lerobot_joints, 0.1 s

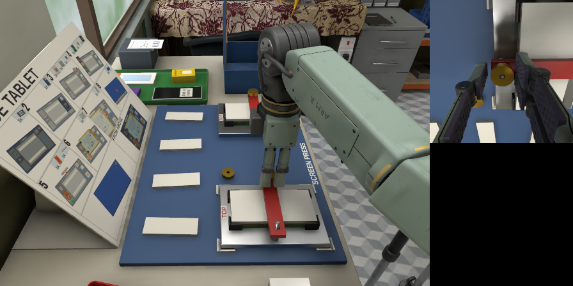R joints -39 98 77 125 75 96 109, 571 -158 897, 0 0 -100, 28 96 0, 34. Torso joints 617. Camera 792 234 1333, -20 -74 -64, -96 27 -1
{"j1.pos": -39.0, "j2.pos": 98.4, "j3.pos": 76.6, "j4.pos": 124.9, "j5.pos": 75.3, "j6.pos": 96.3, "j7.pos": 108.5, "grip.pos": 28, "t1.pos": 617.2}

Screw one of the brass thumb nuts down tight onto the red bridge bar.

{"j1.pos": -39.5, "j2.pos": 99.1, "j3.pos": 76.9, "j4.pos": 125.1, "j5.pos": 74.9, "j6.pos": 95.0, "j7.pos": 99.4, "grip.pos": 11, "t1.pos": 617.2}
